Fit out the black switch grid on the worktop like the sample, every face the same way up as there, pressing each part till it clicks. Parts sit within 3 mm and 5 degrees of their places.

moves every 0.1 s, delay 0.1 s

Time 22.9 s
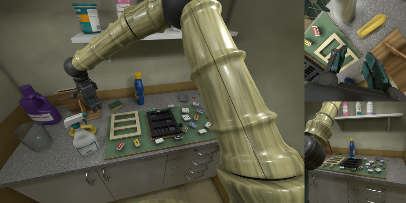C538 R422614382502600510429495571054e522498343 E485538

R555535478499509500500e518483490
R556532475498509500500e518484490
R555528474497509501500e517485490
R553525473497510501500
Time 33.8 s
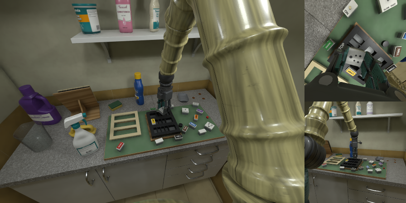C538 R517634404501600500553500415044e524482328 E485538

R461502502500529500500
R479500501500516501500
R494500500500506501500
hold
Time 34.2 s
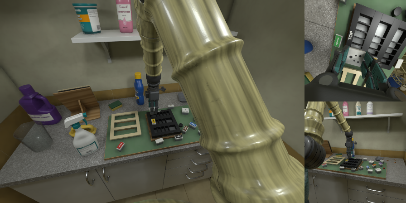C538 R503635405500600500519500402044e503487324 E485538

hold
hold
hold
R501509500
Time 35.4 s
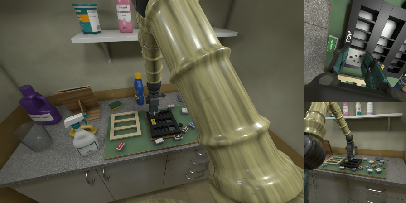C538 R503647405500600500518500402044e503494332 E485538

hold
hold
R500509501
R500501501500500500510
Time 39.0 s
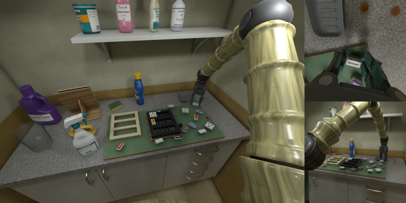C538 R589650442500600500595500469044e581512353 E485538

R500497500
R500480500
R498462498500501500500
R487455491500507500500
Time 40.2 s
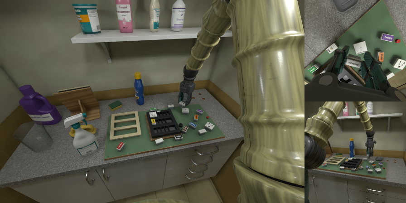C538 R556633419500600501569500427044e552488338 E485538

R450502466499518500500
R450501465499518500500
R452501466500519500500
R452501466500519500500
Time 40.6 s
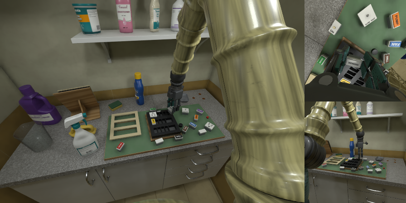C538 R534634404501600500546500411044e531483330 E485538

R453501468499518501500
R461501473499514501500
R471501479499511500500
R484500489
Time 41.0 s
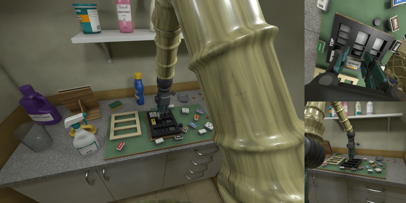C538 R516635392500600500523500403044e512481321 E485538

R495500497500502501500
R500500500
hold
R500501500
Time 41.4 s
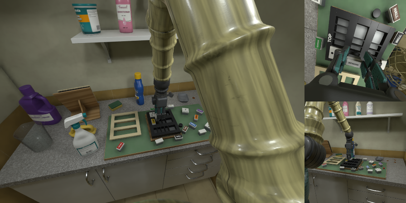C538 R513635390500600500519500402044e508480318 E485538

R500508500
R501516500
R501517501
R500514500
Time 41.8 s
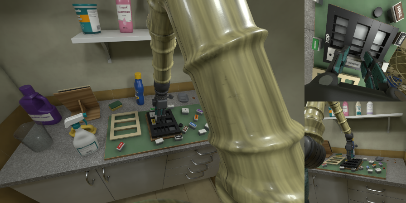C538 R513640390500600500519500402044e509482321 E485538

R499513500
R500518500
R500522500
R500522500
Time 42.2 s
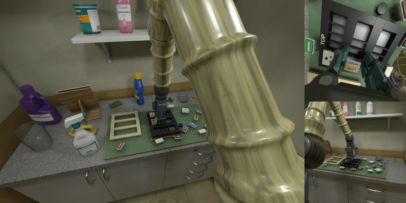C538 R514646390499600500519500402044e510486326 E485538

R500519500
hold
hold
R500508501
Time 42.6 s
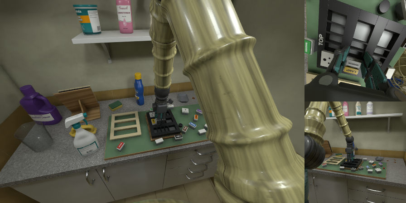C538 R513647391498600501520501402044e511487329 E485538

R500501501499500498510
R500499500
hold
hold
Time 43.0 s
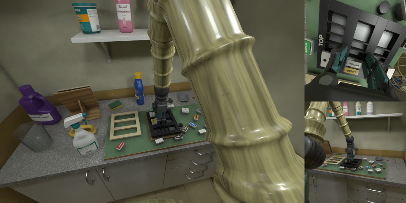C538 R513647390500600500520500402054e510486327 E485538

R502497501
R511486505500497500500e513491496
R523475509500494500500
R541480515501490500500
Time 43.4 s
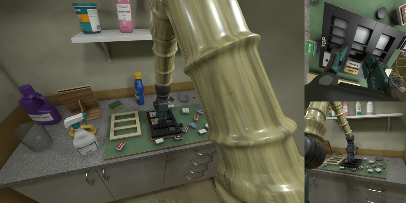C538 R517643391500600500523500403054e511485326 E485538

R554494521501487500500
R559503525500485501500
R560505525500485500500
R560503523500485500500
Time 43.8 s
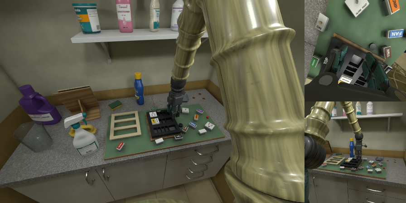C538 R540640400499600500541500409054e530483330 E485538

R559501523500485500500
R559502524501486500500
R560504524501486499500
R559503523501485499500
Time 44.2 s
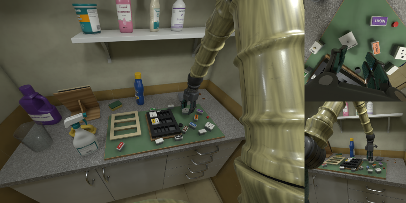C538 R566641410499600500560500420054e553487337 E485538

R556502522501486500500
R548501519501488500500
R537501515501491499500
R519501509500495499500e517507502
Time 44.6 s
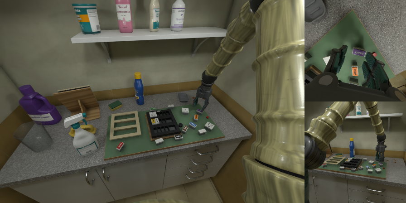C538 R589642419499600500575501434054e572493341 E485538

R505500503e507503501
R499499499
hold
hold
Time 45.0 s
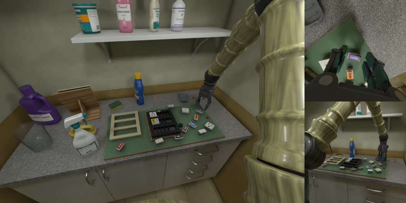C538 R593642420500600500577500436054e578495341 E485538

hold
R500514500
R500527499500499500500
R501523500
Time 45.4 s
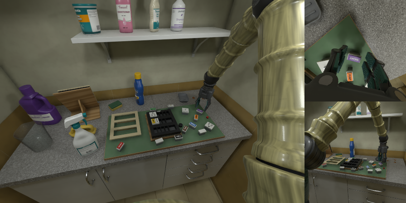C538 R593646420500600500577500436054e578496343 E485538

R501508500501500500480
R499499499
hold
hold
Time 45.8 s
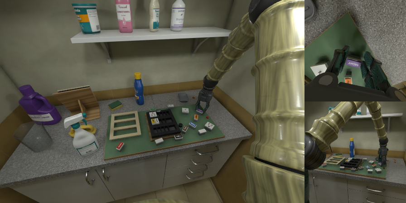C538 R593650420500600500577500436044e578499345 E485538

R500497500
R501480500
R497462498
R484457493500505500500
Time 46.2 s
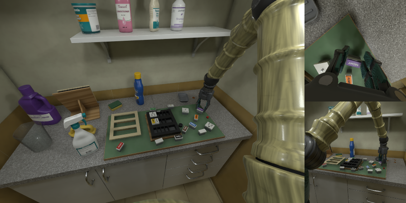C538 R593645420500600500577500436044e578497343 E485538

R471463488499511500500
R458480484499513499500
R449495480499514500500
R445502477499514500500
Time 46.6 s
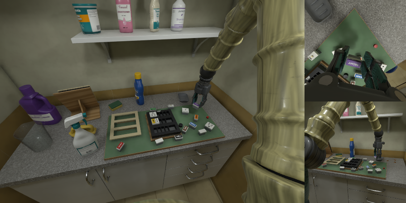C538 R579632415500600500566500425044e566486335 E485538

R444501477499514500500
R445501477500514500500
R445501477500514500500
R445502477499514501500
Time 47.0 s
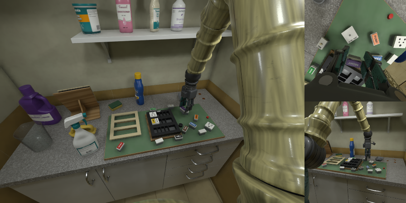C538 R555633405501600501549500413044e545482332 E485538

R445502478499514501500e459496486
R446501478500513500500e459497484
R448501479500513500500e458498483
R456501481499511501500
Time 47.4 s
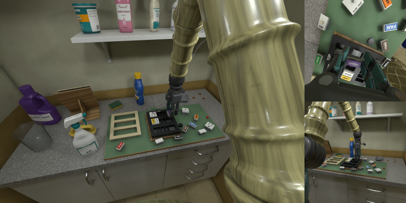C538 R531634396501600501529500404044e525480325 E485538

R467501486499508501500
R482501493500505501500
hold
hold
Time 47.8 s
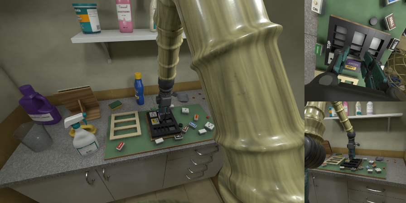C538 R519635391500600500519500402044e513480320 E485538

hold
hold
hold
R501508500
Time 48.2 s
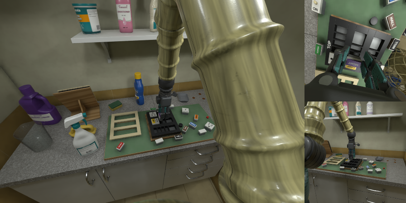C538 R519635391500600500519500402044e514480320 E485538

R501517500
R501518500
R500514500
R500513499
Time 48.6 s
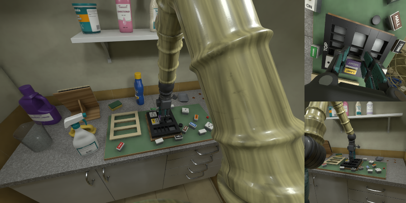C538 R519641391500600500519500402044e514482324 E485538

R500518499
R499521500
R500522500
R500517500500500499500
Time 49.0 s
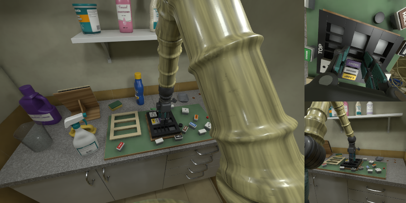C538 R519647391499600500519500402044e515486329 E485538

hold
hold
R500508500
R500501500500500498510
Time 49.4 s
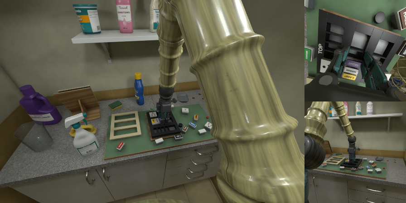C538 R519647392498600500519501402044e516486330 E485538

R500499500
hold
hold
R501497500
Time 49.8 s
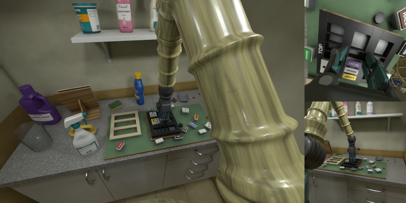C538 R519646391500600500519500402054e515486328 E485538

R510486499500497500500
R522476498500492500500
R539482496500486500500
R553496496500483500500
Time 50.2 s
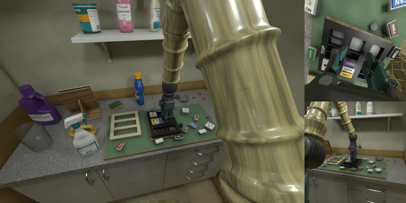C538 R526640391500600500527500404054e518482326 E485538

R559504497500481500500
R560505496500480500500
R558503495500481500500
R555502495500482500500
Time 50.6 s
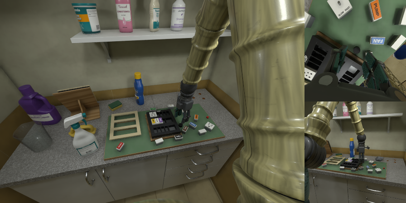C538 R552641388500600500554500416054e541479328 E485538

R547503496500484500500
R536503498500488499500
R519501499500493499500
hold
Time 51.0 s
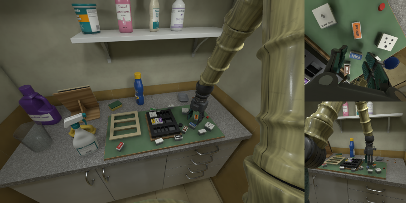C538 R570642387499600500570500429054e561479328 E485538

R499499500
hold
hold
hold
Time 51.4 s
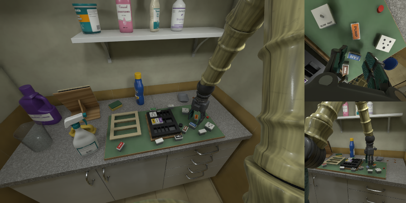C538 R571642387500600500571500429054e562479328 E485538

R500515500
R501528500
R502523501
R501509501500499500480
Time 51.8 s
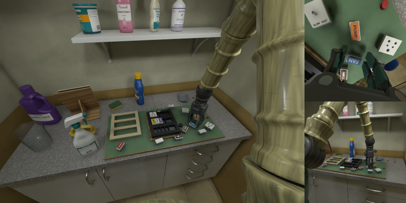C538 R571649387500600499571500429054e563483333 E485538

hold
R498498498501500500500
hold
R500497500
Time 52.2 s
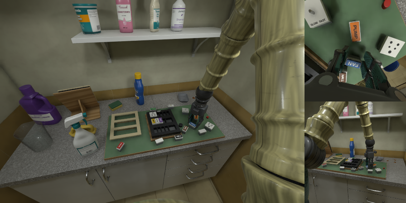C538 R571650387500600500571500430044e564485334 E485538

R501478500e501486484
R497458500500502500500e496475472
R480456500500510500500e476476473
R461467503499517499500e456483481
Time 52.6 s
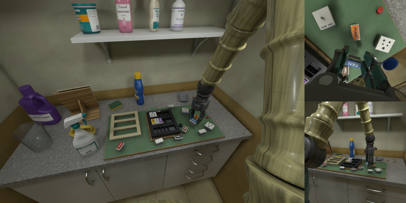C538 R570639387499600501569501428044e563479328 E485538

R445485507499521499500
R437498508499522500500
R437504506500522500500
R438505505500521500500
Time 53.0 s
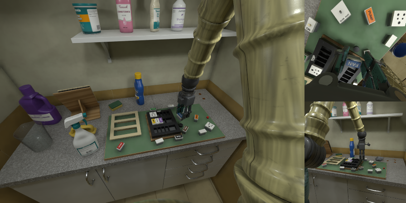C538 R546633390501600500543499410044e540475323 E485538

R446504504500518501500
R459503504500514501500
R478501502500508501500
hold
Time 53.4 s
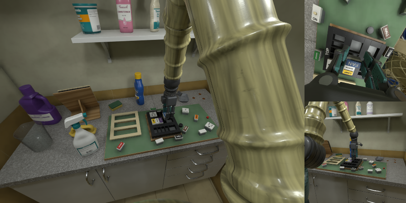C538 R526635392501600500520500402044e518479322 E485538

R500500500
hold
hold
hold
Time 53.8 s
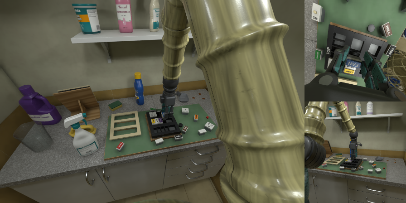C538 R525635392500600500519500402044e517480322 E485538

R501506500
R503513500
R502514500
R501510500
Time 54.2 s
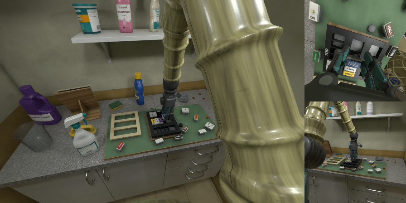C538 R526639392500600500519500402044e517481324 E485538

R500506499
R500506499
R500509500
R500511500
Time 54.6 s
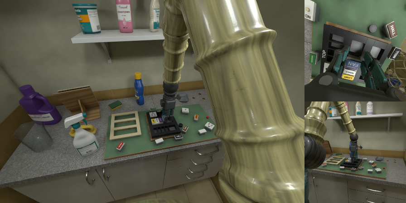C538 R526642392500600500519500402044e518483327 E485538

R500508500
R500505500500500500510
hold
hold
